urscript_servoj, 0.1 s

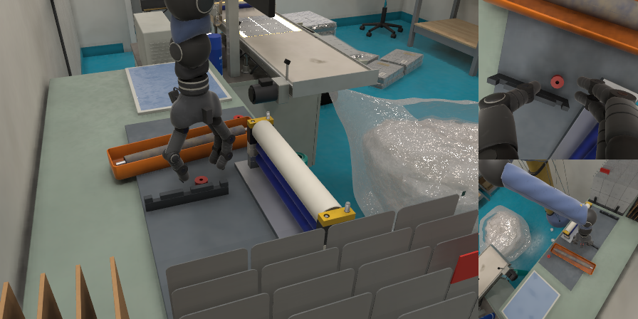R joints 93 63 -123 81 -59 6 -81, 725 -673 927, 0 1 -100, -98 -18 0, 65, tips 0 -44 177, 15 44 178, -15 43 178. Torso joints 904. Base. Camera 1008 55 1442, -39 -74 -54, -88 47 -2
servoj([1.6151, 1.1050, -2.1504, 1.4111, -1.0330, 0.1012, -1.4223])
rq_move(146)
set_thumb([0.000, -0.044, 0.177])
set_index([0.015, 0.044, 0.178])
set_middle([-0.015, 0.043, 0.178])
set_torso([0.904])
set_base([0.000, 0.000, 0.0000])

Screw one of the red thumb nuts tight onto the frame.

servoj([1.6108, 1.1026, -2.1505, 1.4120, -1.0283, 0.0936, -1.4185])
rq_move(153)
set_thumb([0.000, -0.040, 0.177])
set_index([0.015, 0.040, 0.178])
set_middle([-0.015, 0.039, 0.178])
set_base([0.000, 0.000, 0.0005])
